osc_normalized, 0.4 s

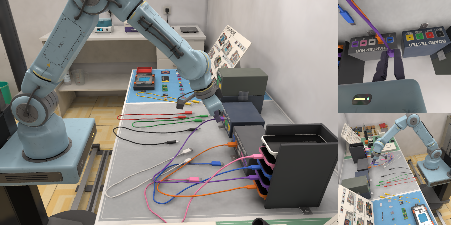R 646 -38 117, 42 4 -90, -12 99 -1, 14. Base. Camera 461 -761 532, 4 87 -48, 100 -4 0

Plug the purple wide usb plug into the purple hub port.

[-0.068, -0.474, 0.115, -0.001, -0.001, -0.117, 1.00, 0.000, 0.000, 0.000]
